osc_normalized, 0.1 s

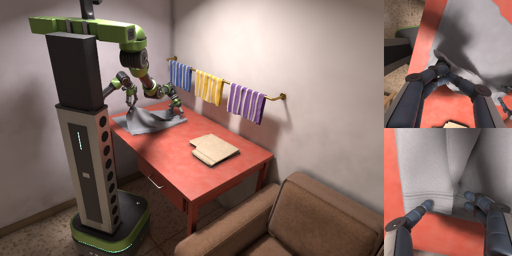R 643 -254 807, -1 -5 -100, 26 96 -5, 61, tips 0 -39 145, 12 39 147, -12 38 147. L 381 -11 963, 0 0 -100, 97 -22 0, 0, tips 0 4 141, 12 -8 145, -12 -7 145. Base. Camera -1175 -958 1747, 84 26 -47, 32 -95 4

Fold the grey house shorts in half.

[0.000, 0.001, -0.004, -0.001, 0.001, -0.006, 0.04, 0.000, 0.000, 0.000, 0.000, 0.000, 0.000, 0.000, 0.000, 0.000, 0.000, 0.000, 0.000, 0.000, 0.000, 0.000, 1.00, 0.000, 0.000, 0.000, 0.000, 0.000, 0.000, 0.000, 0.000, 0.000, 0.000, 0.000, 0.000]
